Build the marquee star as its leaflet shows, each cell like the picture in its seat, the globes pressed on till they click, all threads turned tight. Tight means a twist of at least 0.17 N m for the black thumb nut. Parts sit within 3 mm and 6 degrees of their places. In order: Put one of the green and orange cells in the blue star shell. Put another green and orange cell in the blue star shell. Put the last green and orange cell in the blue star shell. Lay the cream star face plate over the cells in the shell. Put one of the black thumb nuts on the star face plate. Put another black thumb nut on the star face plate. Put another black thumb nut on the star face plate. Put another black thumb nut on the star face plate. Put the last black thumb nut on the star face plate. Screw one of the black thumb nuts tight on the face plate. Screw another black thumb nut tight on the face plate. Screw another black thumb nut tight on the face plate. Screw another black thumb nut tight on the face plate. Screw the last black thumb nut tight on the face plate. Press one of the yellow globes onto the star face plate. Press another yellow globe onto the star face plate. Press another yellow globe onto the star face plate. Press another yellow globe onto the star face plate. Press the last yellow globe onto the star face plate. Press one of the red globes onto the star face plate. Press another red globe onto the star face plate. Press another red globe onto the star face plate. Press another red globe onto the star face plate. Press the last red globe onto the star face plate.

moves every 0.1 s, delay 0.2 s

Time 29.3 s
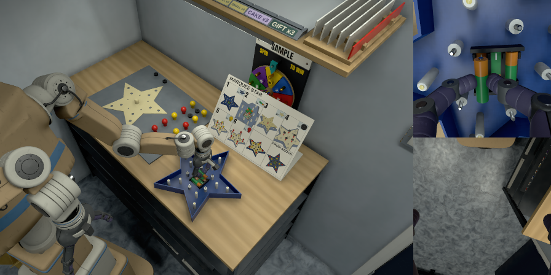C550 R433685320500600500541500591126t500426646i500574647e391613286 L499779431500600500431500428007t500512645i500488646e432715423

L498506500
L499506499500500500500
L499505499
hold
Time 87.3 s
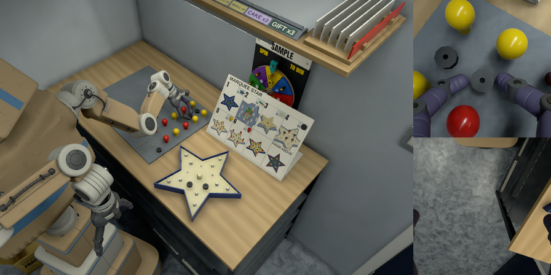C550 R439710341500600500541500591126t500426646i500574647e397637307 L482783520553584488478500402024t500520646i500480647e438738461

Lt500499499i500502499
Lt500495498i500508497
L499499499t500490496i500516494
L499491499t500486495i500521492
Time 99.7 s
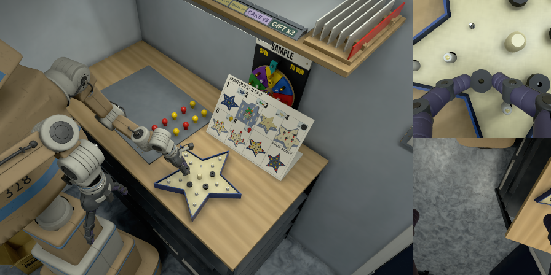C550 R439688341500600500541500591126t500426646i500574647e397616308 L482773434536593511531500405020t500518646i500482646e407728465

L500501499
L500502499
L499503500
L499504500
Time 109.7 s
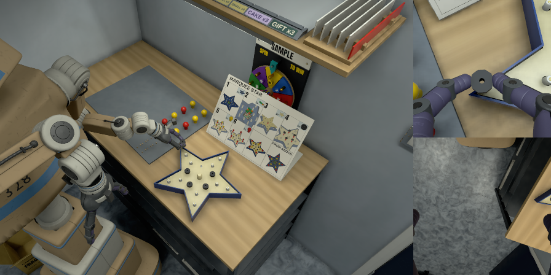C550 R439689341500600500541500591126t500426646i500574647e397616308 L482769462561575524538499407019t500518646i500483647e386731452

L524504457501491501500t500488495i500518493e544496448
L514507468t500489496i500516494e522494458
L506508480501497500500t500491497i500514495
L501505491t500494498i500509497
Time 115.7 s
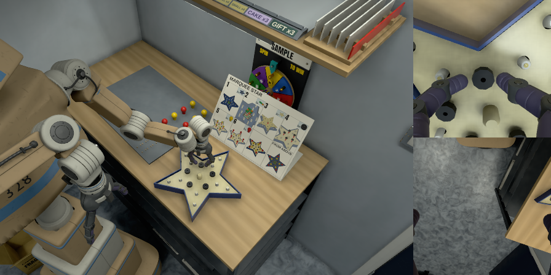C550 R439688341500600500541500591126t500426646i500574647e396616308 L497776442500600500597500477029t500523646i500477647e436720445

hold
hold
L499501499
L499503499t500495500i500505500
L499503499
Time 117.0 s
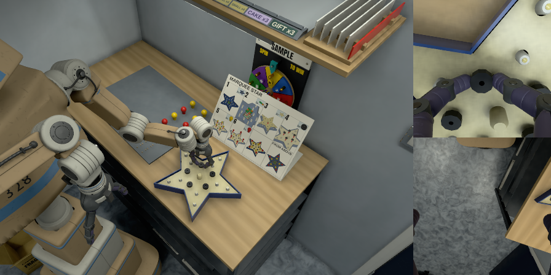C550 R439688341500600500541500591126t500426646i500574647e397616308 L498778442500600500579500439018t500517646i500483646e433722444

L499499500500563499500
L498499500500563499500
L498499500500563499500
L499499500500562500500
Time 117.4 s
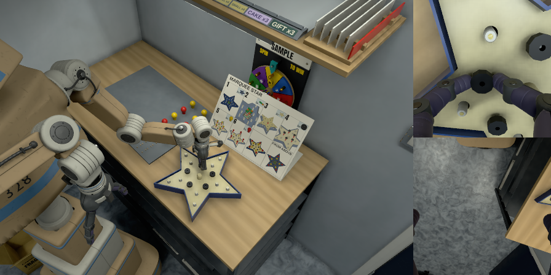C550 R439688341500600500541500591126t500426646i500574647e397616308 L498778442500600500490500401018t500517646i500483646e430724444

L499499500500563500500
L499499500500561500500
L499499500500563500500
L499499500500563500500
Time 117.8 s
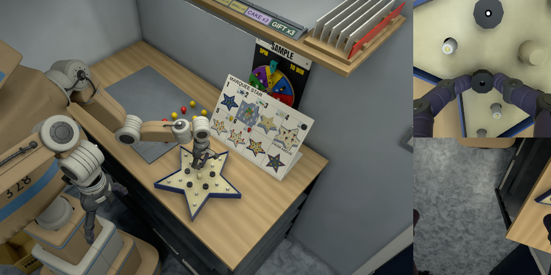C550 R439689341500600500541500591126t500426646i500574647e397616308 L498778442500600500417500444018t500518646i500483646e429724443

L499499500500563500500
L499499500500563500500
L499499500500562500500
L499499500500563500500
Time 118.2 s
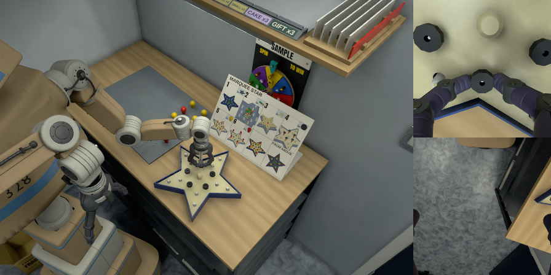C550 R439689341500600500541500591126t500426646i500574647e397616308 L498778442500600500402500519018t500518646i500483646e430724442

L499499500500562500500e512493501
L499499500500562500500
L499499500500562500500
L499499500500562500500
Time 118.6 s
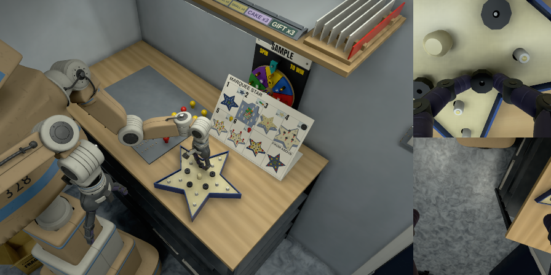C550 R439689341500600500541500591126t500426646i500574647e397616308 L498778442501600500464500593018t500517646i500483646e434722442

L499499500500562501500
L499498500500562501500
L499498500500558500500t500492497i500511496e507495505
L499498500500538500500t500497499i500504499
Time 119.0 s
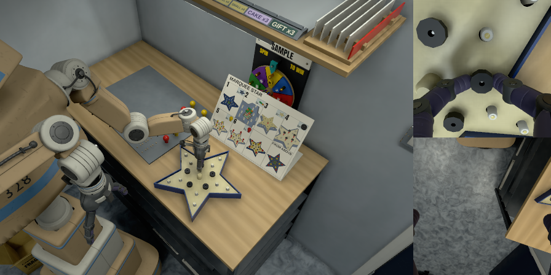C550 R439688341500600500541500591126t500426646i500574647e397616308 L498778442500600500549500587018t500517646i500483646e439718444

L498497499t500502500i500499500
L498495499501498500500t500504500i500498500
L498493499500487500500t500504500i500498500
L498490500500468500500
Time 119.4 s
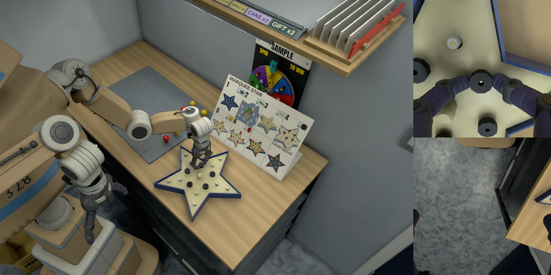C550 R439689341500600500541500591126t500426646i500574647e397616308 L498778442500600500575500566021t500518646i500481647e439718443

L498489500500450500500i500499500
L498492499500441500500i500499500
L498496499500438499500t500501500
L499498499501438499500i500499500
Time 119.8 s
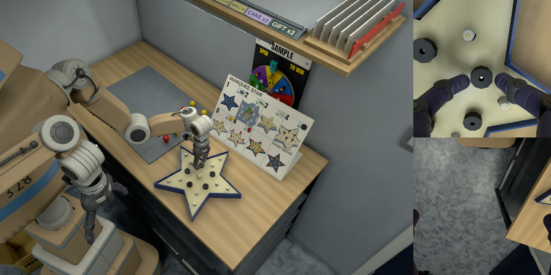C550 R439688341500600500541500591126t500426646i500574647e396616307 L498775442500600500533500595026t500521646i500479647e436720440

L499498500500438500500i500499500
L499498500500439500500
L498498500500438500500
L498498500500438500500
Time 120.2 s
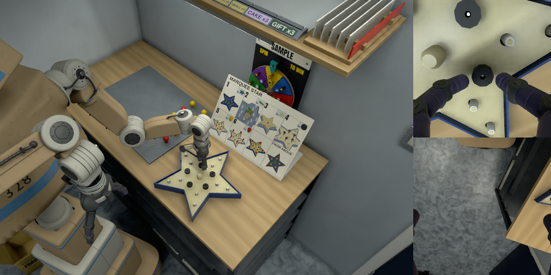C550 R439688341500600500541500591126t500426646i500574647e397616308 L498775442500600500448500585028t500522646i500478647e432722440

L498498500500439499500
L499498499500439499500
L498499499500438500500
L499498499500438500500
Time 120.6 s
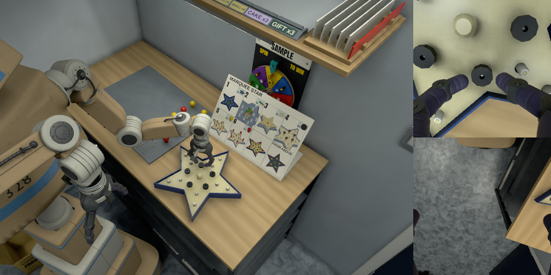C550 R439688341500600500541500591126t500426646i500574647e397616308 L498775442500600500400500504028t500522646i500478647e430724442

L499498500500438500500
L499498500500438500500
L498499500500439500500
L498498499501437500500
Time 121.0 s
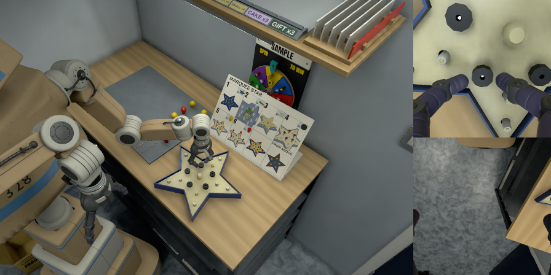C550 R439688341500600500541500591126t500426646i500574647e397616308 L498775442500600500425500434028t500522646i500478647e430724443

L498498499501438500500
L499498499500438499500
L499498500500438499500
L499498500500439500500
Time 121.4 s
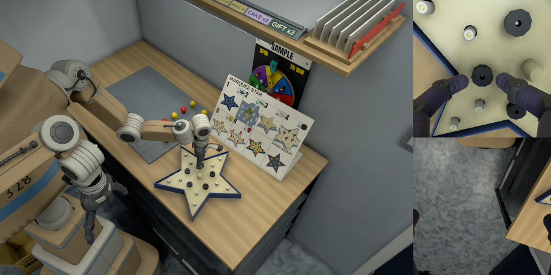C550 R439688341500600500541500591126t500426646i500574647e397616308 L498775442500600500503500400028t500522646i500478647e432723445

L498498499500438500500
L498500499500439500500
L499501500500443500500
L499501500500462500500
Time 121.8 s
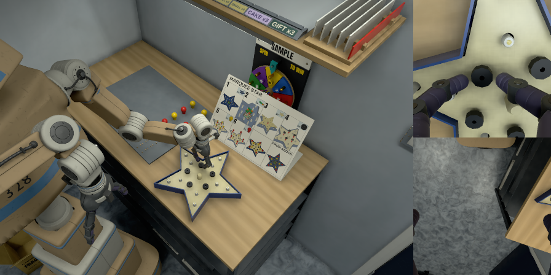C550 R439689341500600500541500591126t500426646i500574647e397616308 L498775442500600500579500438028t500522646i500478647e435721445

hold
L498498499500498500500
L498498499500500500500
hold
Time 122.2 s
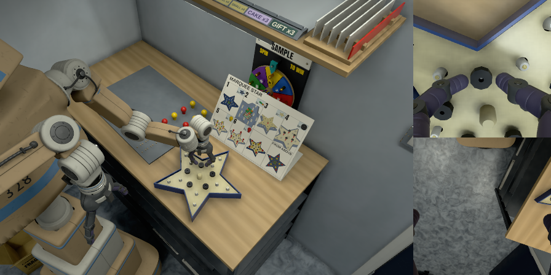C550 R439688341500600500541500591126t500426646i500574647e396616308 L498776442500600500598500478028t500522646i500478647e436720445

hold
L497501500
L497504499t500496500i500505500
L497503499
L498500499i500505500
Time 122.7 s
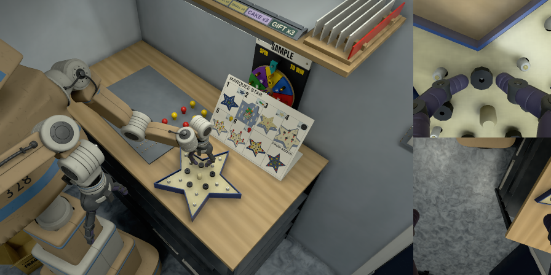C550 R439688341500600500541500591126t500426646i500574647e396616308 L498777442500600500598500478025t500521646i500480647e436720444

L498499500t500501500i500505500
L498500500500504500500t500498500i500504499
L498500500500525500500t500493498i500510496
L499500500501547500500t500489496i500515494
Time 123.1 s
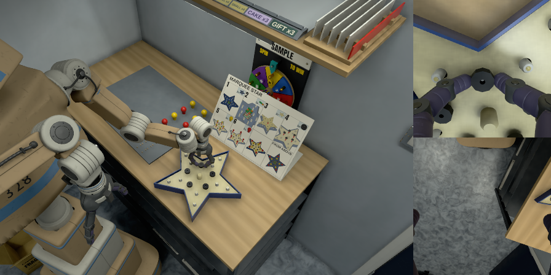C550 R439688341500600500541500591126t500426646i500574647e397616308 L498778442500600500597500476022t500520646i500482647e436720443

L499499499501560500500t500489496i500515494
L498499499500563500500t500489496i500515494
L498499500499563500500
L498499500500563500500
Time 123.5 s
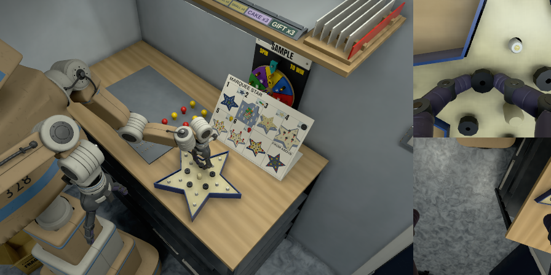C550 R439688341500600500541500591126t500426646i500574647e397616308 L498778442500600500545500411019t500518645i500483646e433722444

L498499499500563499500
L498499499500563500500
L498499499500563500500
L498499499500563500500
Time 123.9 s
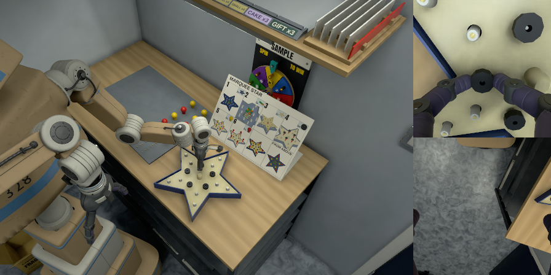C550 R439688341500600500541500591126t500426646i500574647e397616308 L498778442500600501459501409019t500518645i500483646e430724444

L498499499499563500500
L498499499500563500500
L498499499500563500500
L498499499500563500500
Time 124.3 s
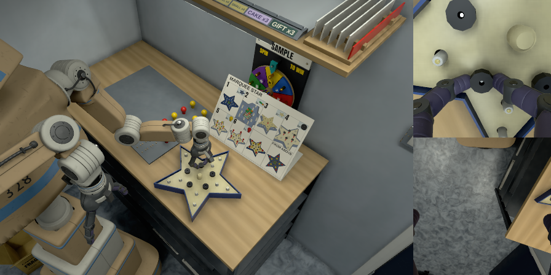C550 R439688341500600500541500591126t500426646i500574647e397616308 L498778442500600500407500464019t500517645i500483646e429724443

L498499499500562501500
L498499499500564501500
L498499499500564500500
L498499499500562500500
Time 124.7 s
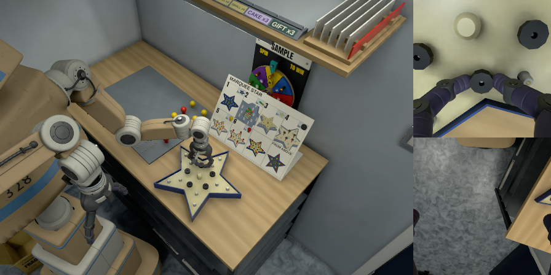C550 R439689341500600500541500591126t500426646i500574647e396616307 L498778442500600500420500560019t500518645i500483646e430724442

L498499499500562500500e514492502
L498499499500564501500
L498499499500563501500
L498499500501563500500
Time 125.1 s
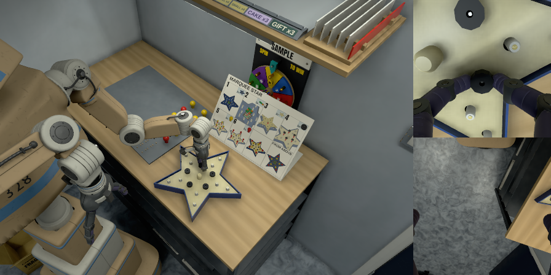C550 R439688341500600500541500591126t500426646i500574647e396616307 L498778442500600500484500599018t500518645i500483646e434721442

L498499500500563500500
L497498500500560500500t500493498i500512496e508494505
L498498500500539501500t500497499i500504499
L498497500t500501500i500499500
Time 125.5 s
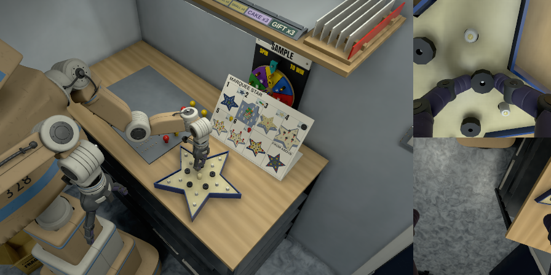C550 R439688341500600500541500591126t500426646i500574647e396616308 L498778442501600500565500576019t500518645i500483646e438719444

L498495500500498500500t500503500i500497500
L498493500500487500500
L498490500500468500500
L499489499500450499500i500498500
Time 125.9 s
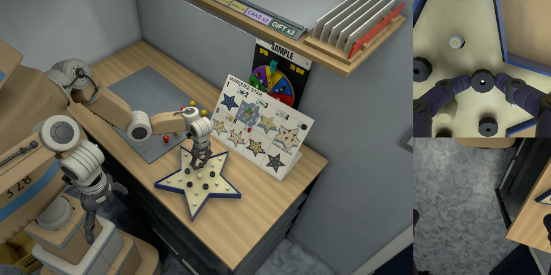C550 R439689341500600500541500591126t500426646i500574647e396616308 L497777442500600500570500571024t500521646i500481646e438719442

L498492499500440500500
L498495499500438500500i500498500
L498498500501438500500t500501500
L499498500501439500500
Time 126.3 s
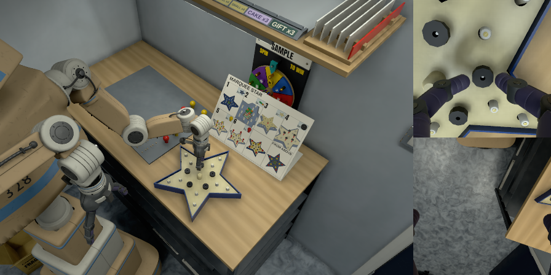C550 R439688341500600500541500591126t500426646i500574647e396616308 L497775442500600500489500599026t500522646i500479646e434721439

L499498500500439499500
L499498500500438499500i500499501
L498498500500438500500
L498498500500438500500
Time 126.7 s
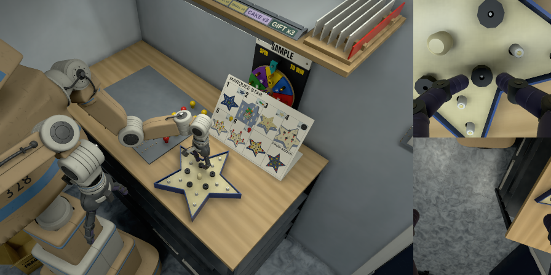C550 R439688341500600500541500591126t500426646i500574647e397616308 L498775442500600500424500565028t500523646i500478646e431723440

L498498499500438499500
L498499499500438499500
L499498499500438500500
L499498500500439500500
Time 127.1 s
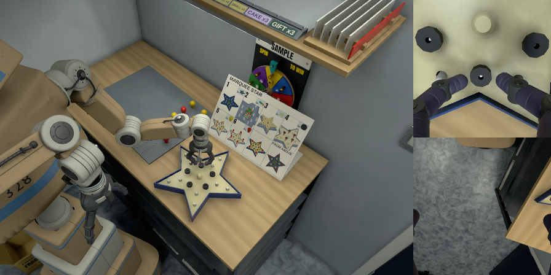C550 R439688341500600500541500591126t500426646i500574647e397616308 L497775442500600500404500471029t500523646i500477647e429724442

L499498500500439500500
L498499500500438500500
L498498499500438500500
L499498499500439500500
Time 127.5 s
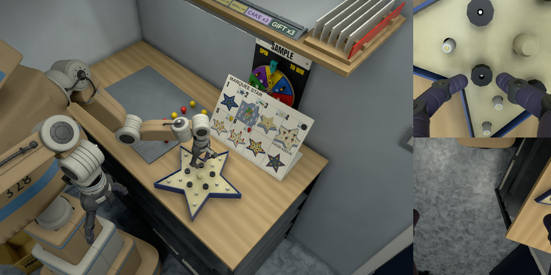C550 R439688341500600500541500591126t500426646i500574647e397616308 L497775442500600500451500413029t500523646i500477647e430724444

L499498499501438500500
L499498500501438500500
L498498500500438500500
L498498499500439499500
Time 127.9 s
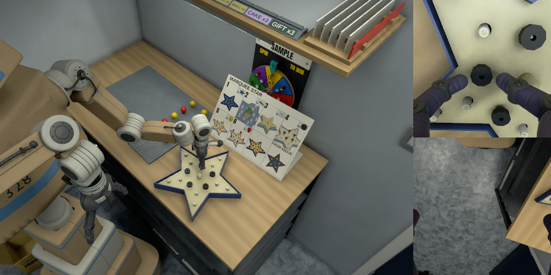C550 R439689341500600500541500591126t500426646i500574647e397616308 L498775442500600500545500411029t500523646i500477647e432722445

L498500499500438500500
L499501500500442500500
L499501500500463500500
L499499500501484500500
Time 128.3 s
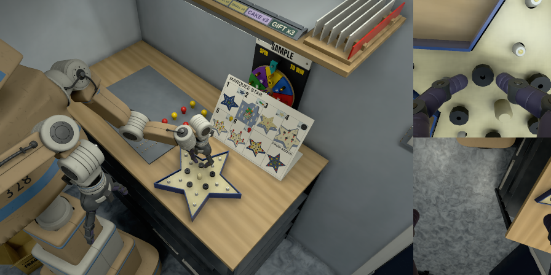C550 R439688341500600500541500591126t500426646i500574647e396616308 L497776442500600500596500473029t500523646i500477647e435721445

L498498499
hold
hold
L499501499
